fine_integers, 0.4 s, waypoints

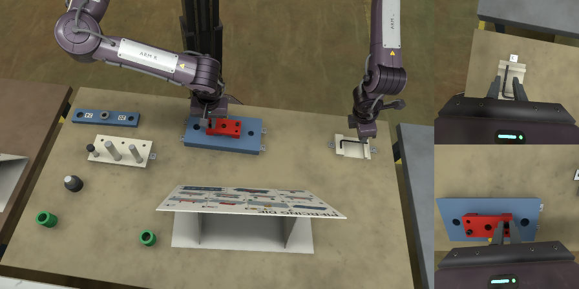R 394 -106 79, 1 0 -100, -34 -94 0, 11. L 575 364 69, 11 32 -94, 94 -34 0, 26. Base. Camera 888 -227 902, -45 13 -89, 29 96 -1
39380,-10568,7946,30937,-5432,168,1136,57505,36356,6926,-23885,-16668,-4148,2628,0,0,0

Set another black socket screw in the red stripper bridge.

39131,-10533,7882,25828,-17905,6,0,57476,36320,6963,-23874,-16661,-4168,2628,-4,4,2
